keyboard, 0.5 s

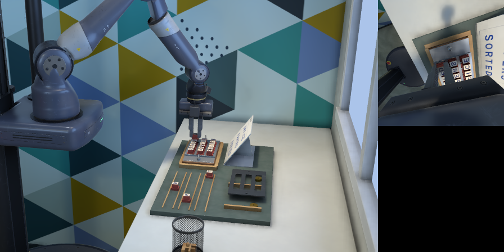R 33 709 1784, 0 100 0, 99 0 -16, 16. Base. Camera 785, 1 36 93, 100 -2 0

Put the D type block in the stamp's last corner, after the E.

> a1 f3 x5
